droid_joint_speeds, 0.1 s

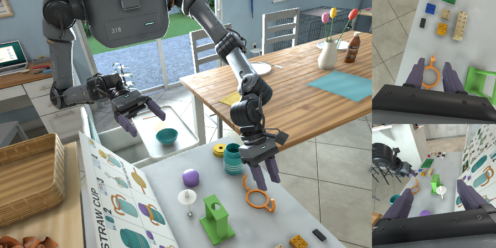R joints -9 20 -25 131 6 -45 -168, 494 -102 274, 89 31 -33, 33 -94 0, 94. L joints 52 12 -45 49 -38 -53 -102, 731 155 114, 50 4 -87, 10 -100 1, 40. Torso joints 509. Camera 1080 -197 651, -78 28 -56, 40 91 -10

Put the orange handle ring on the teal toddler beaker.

[0.05, -0.01, 0.02, 0.06, -0.03, -0.10, 0.03, 0.00, 0.02, 0.01, 0.06, 0.06, -0.09, -0.06, 0.04, 0.57, -0.089]
